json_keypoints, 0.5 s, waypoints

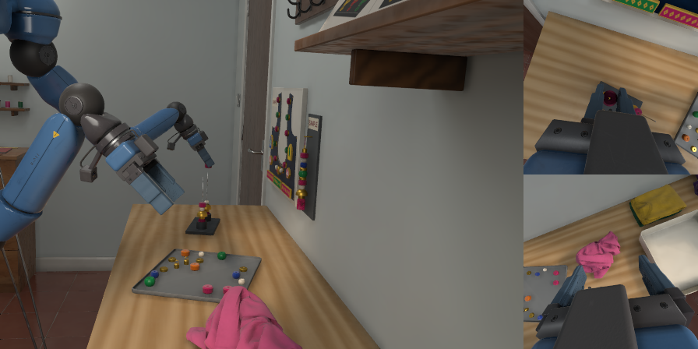R 536 -230 315, 70 0 -71, 0 -100 0, 94. L 477 758 238, 55 16 -82, 29 -96 0, 26. Camera 720 -1113 515, -2 99 -16, 100 3 5
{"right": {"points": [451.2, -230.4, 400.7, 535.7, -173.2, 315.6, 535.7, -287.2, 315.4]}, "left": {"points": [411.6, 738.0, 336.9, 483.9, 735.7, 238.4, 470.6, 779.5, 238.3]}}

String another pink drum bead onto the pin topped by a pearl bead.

{"right": {"points": [451.2, -230.2, 400.8, 535.7, -173.0, 315.7, 535.7, -287.0, 315.5]}, "left": {"points": [410.4, 737.1, 279.7, 479.0, 747.1, 181.2, 473.2, 766.2, 181.2]}}
